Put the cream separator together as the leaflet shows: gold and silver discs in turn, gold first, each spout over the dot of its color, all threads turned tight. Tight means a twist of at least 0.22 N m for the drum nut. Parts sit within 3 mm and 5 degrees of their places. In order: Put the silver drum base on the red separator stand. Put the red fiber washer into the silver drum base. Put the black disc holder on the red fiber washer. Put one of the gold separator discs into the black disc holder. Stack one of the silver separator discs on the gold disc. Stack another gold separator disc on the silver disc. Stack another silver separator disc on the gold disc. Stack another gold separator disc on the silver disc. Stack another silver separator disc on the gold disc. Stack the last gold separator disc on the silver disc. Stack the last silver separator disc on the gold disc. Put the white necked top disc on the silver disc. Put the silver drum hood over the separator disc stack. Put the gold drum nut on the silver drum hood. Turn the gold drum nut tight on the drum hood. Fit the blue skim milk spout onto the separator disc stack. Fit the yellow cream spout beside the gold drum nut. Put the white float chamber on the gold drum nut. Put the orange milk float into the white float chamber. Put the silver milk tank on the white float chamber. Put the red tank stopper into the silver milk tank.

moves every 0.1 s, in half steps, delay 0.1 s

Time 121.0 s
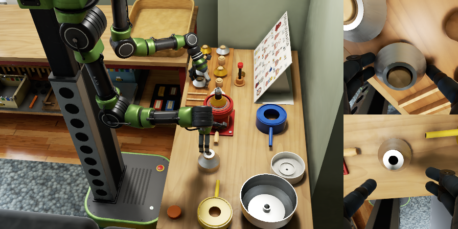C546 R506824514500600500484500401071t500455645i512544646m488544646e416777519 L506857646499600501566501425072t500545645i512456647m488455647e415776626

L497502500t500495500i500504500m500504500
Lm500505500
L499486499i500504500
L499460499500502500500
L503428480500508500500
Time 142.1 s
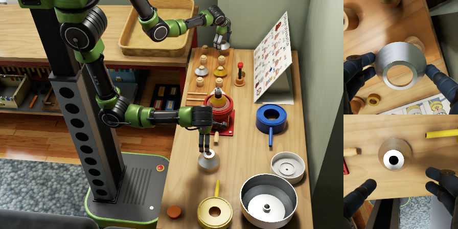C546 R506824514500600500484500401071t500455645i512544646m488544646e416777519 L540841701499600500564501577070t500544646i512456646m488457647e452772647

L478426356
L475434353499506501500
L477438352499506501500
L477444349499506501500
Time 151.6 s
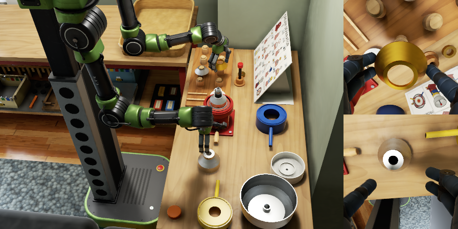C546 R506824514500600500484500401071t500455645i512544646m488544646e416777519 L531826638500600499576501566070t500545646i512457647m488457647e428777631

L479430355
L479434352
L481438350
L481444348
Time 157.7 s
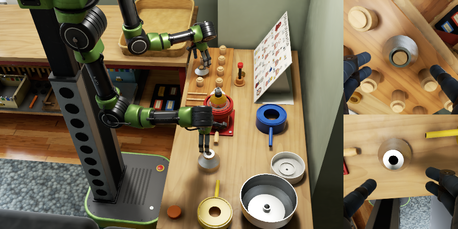C546 R506824514500600500484500401071t500455645i512544646m488544646e416777519 L509842669501600499449501586086t500552646i512449647m488449647e431777632

hold
L499518501500498500500m500501500
L500534500t500497500i500503500m500503500
L500554500t500499500i500501500m500501500
L499564499t500497500i500503500m500503500
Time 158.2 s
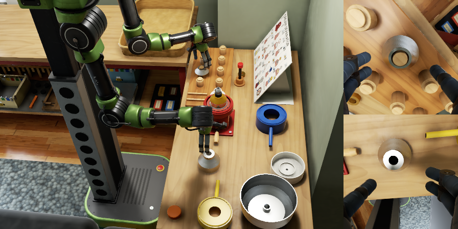C546 R506824514500600500484500401071t500455645i512544646m488544646e416777519 L509845669500600499448501585085t500552646i512450647m488450647e432777632

L497566500t500500499i500499500m500499500
L497556500i500499500m500499500
L497536500t500501500i500499500
Lt500495500i500504500m500505500
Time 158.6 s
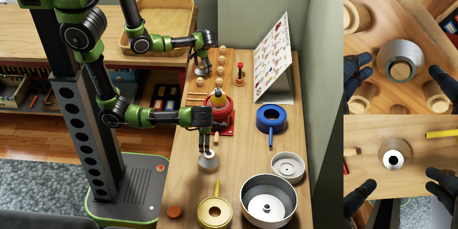C546 R506824514500600500484500401071t500455645i512544646m488544646e416777519 L509855669500600499448501585082t500550645i512451647m488451647e434777633

Lt500494500i500505500
Li500505500m500505500
L497500500500502500500t500499500i500501500m500501500
Lt500496500i500503500m500503500
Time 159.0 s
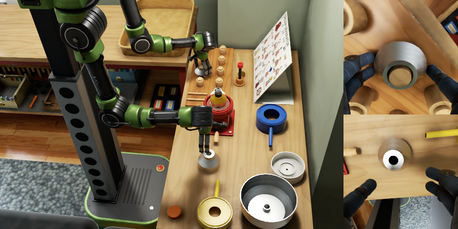C546 R506824514500600500484500401071t500455645i512544646m488544646e416777519 L509857669500600499448501585073t500545645i512455647m488455647e434777633

Lt500494500i500504500m500504500
hold
Lt500495500i500504500m500505500
Li500505500
L496486499499498499500
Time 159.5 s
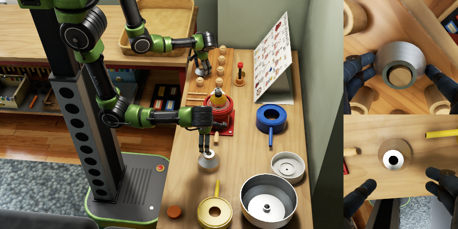C546 R506824514500600500484500401071t500455645i512544646m488544646e416777519 L509857669500600499449501586070t500543645i512456647m488457647e434777633

L497460497499494499500
L501436482500482500500
L506420456500460500500
L507420432501448490500
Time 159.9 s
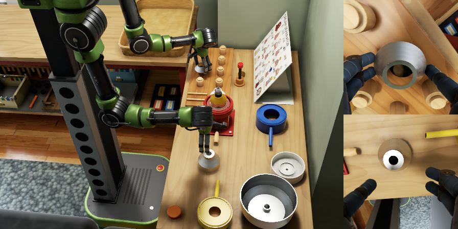C546 R506824514500600500484500401071t500455645i512544646m488544646e416777519 L509850667501600499443501582070t500543645i512456647m488457647e433777633

L507424421501450473500
L504434418499456458500
L502440421495458448500
L500448428489456445500
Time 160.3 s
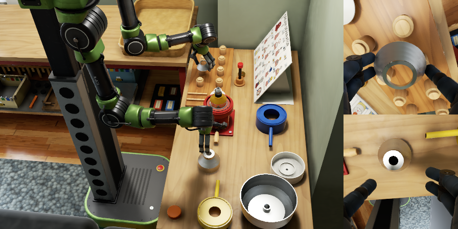C546 R506824514500600500484500401071t500455645i512544646m488544646e416777519 L512837654518598502423513563070t500543645i512456647m488457647e428777631

L502454435482452447500
L502460441478450451500
L503464445472446457500
L503468448467444465500
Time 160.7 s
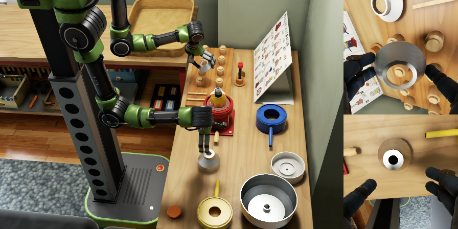C546 R506824514500600500484500401071t500455645i512544646m488544646e416777519 L513829643546589503417542537070t500543645i512456647m488457647e413776630

L504470450463442472500
L504472453460442478500
L502472455457442484500
L504474456456442491500
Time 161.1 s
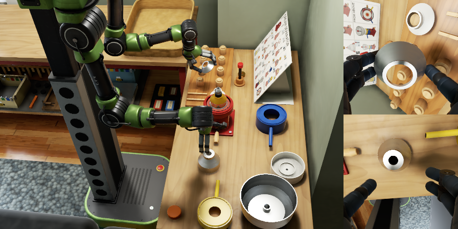C546 R506824514500600500484500401071t500455645i512544646m488544646e416777519 L515823634560580503420560497070t500543645i512456647m488457647e406775630

L504474456453444499500
L505474455453444508500
L508472455454446513500
L508472452455446518500
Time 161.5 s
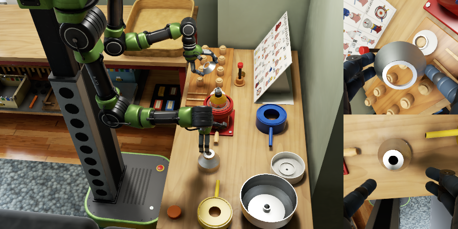C546 R506824514500600500484500401071t500455645i512544646m488544646e416777519 L516818626559581502428553455070t500543645i512456647m488457647e406775630

L508470449457448525500
L508468443458450532500
L512464436462452539500
L514460428470454546500
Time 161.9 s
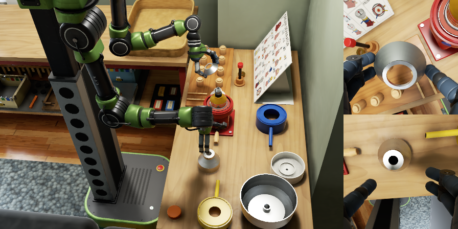C546 R506824514500600500484500401071t500455645i512544646m488544646e416777519 L517813617546589497442528424070t500543645i512456647m488457647e412776630

L517458416477454553500
L518456404490456557500
L521458389502458558500
L521466381509454548500
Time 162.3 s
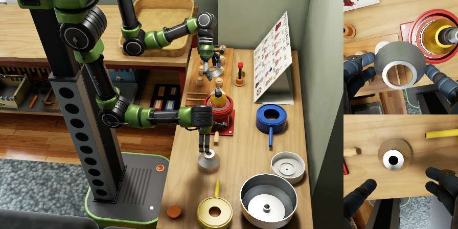C546 R506824514500600500484500401071t500455645i512544646m488544646e416777519 L520806602518598495460503408070t500543645i512456647m488457647e429777630

L517480380509446531500
L510504398503442514500
L505530429500448503500
L501540462499464499500
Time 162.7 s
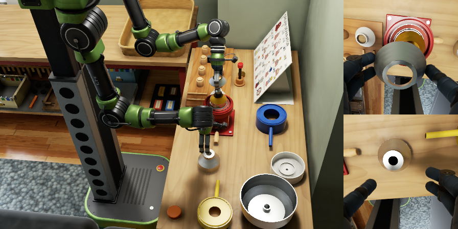C546 R506824514500600500484500401071t500455645i512544646m488544646e416777519 L524803582500600502489502401070t500543645i512456647m488457647e444775625

L498532487499480499500
hold
hold
hold
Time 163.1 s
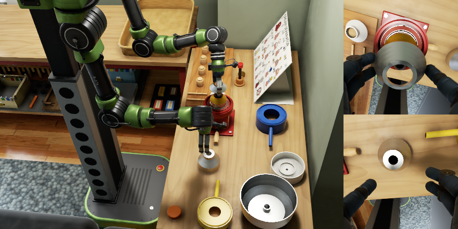C546 R506824514500600500484500401071t500455645i512544646m488544646e416777519 L524808579500600502502502400070t500543645i512456647m488457647e442775625

hold
L497520500499500499500
L496540501
L496560501
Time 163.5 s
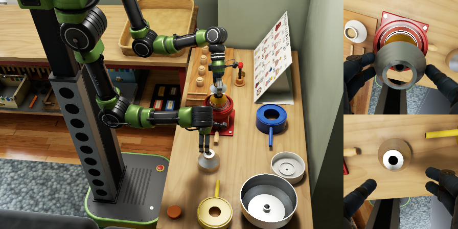C546 R506824514500600500484500401071t500455645i512544646m488544646e416777519 L524809579500600501502501400070t500543645i512456647m488457647e441776625

L497566503
L497566503
L496558501
L497538500
